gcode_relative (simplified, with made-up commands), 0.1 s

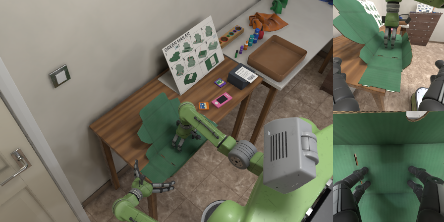R 536 -180 797, 1 0 -100, -4 100 0, 89, tips 19 -53 146, 18 53 146, -18 53 146, -18 -53 146. L 498 67 850, 20 -93 -31, -98 -21 0, 126, tips 18 100 128, 18 -101 129, -18 -101 129, -18 102 129. Base. Camera -2 523 2182, 42 -45 -79, -72 -69 0

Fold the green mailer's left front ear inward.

T1 G91 G1 X0.0 Y0.0 Z0.0 A0.0 B0.0 C0.0 S92.9
T2 G91 G1 X0.9 Y-1.0 Z-1.2 A0.1 B-0.6 C0.0 S126.1
